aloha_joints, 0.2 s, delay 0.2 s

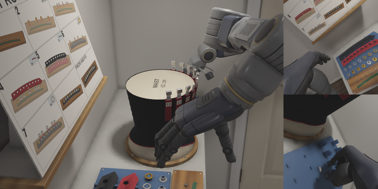R joints 84 58 -100 89 54 -42 -16, 499 -383 55, 10 -21 -97, 92 40 0, 5, tips 15 32 124, 16 61 125, 6 44 74, -10 40 66, -21 39 59. L joints -14 101 72 106 -68 -104 -86, 430 392 363, 0 0 -100, -100 0 0, 96, tips 15 12 123, 21 -106 124, 4 -106 125, -13 -107 122, -28 -104 102. Torso joints 622. Base. Camera 445 861 728, 14 -87 -46, -99 -14 -5
[-0.250, 1.761, 1.260, 1.856, -1.182, -1.818, -1.504, 1.00, 0.015, 0.012, 0.123, 0.021, -0.106, 0.124, 0.004, -0.106, 0.125, -0.013, -0.107, 0.122, -0.028, -0.104, 0.102, 1.463, 1.011, -1.744, 1.546, 0.942, -0.727, -0.275, 0.06, 0.015, 0.032, 0.124, 0.016, 0.061, 0.125, 0.006, 0.044, 0.074, -0.010, 0.040, 0.066, -0.021, 0.039, 0.059, 0.622, 0.000, 0.000, 0.000]

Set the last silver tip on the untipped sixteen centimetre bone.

[-0.250, 1.761, 1.260, 1.856, -1.182, -1.818, -1.504, 1.00, 0.015, 0.012, 0.123, 0.021, -0.106, 0.124, 0.004, -0.106, 0.125, -0.013, -0.107, 0.122, -0.028, -0.104, 0.102, 1.425, 0.799, -1.605, 1.609, 0.412, -0.995, 0.365, 0.05, 0.015, 0.032, 0.124, 0.016, 0.061, 0.125, 0.006, 0.044, 0.074, -0.009, 0.040, 0.066, -0.021, 0.040, 0.058, 0.622, 0.000, 0.000, 0.000]
